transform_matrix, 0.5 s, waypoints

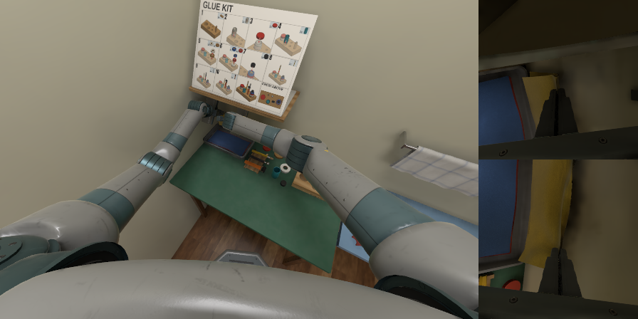R 848 38 160, 73 -22 -64, 59 -25 76, 2. L 914 195 161, 73 -25 -64, 59 -25 77, 2. Base. Head 6 54. Camera 130 9 798, 58 6 -81, 10 -100 0
right matrix: 0.327 0.595 0.734 0.848 0.944 -0.250 -0.218 0.038 0.054 0.764 -0.643 0.160; gripper: 0.002
left matrix: 0.350 0.591 0.727 0.914 0.936 -0.252 -0.245 0.195 0.038 0.766 -0.642 0.161; gripper: 0.002
base: 0.000 0.000 0.000
head: 0.099 0.947

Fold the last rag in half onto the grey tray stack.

right matrix: 0.327 0.600 0.730 0.850 0.943 -0.251 -0.216 0.036 0.054 0.760 -0.648 0.151; gripper: 0.003
left matrix: 0.349 0.596 0.723 0.913 0.936 -0.254 -0.243 0.196 0.038 0.762 -0.646 0.152; gripper: 0.003
base: -0.001 0.000 0.000
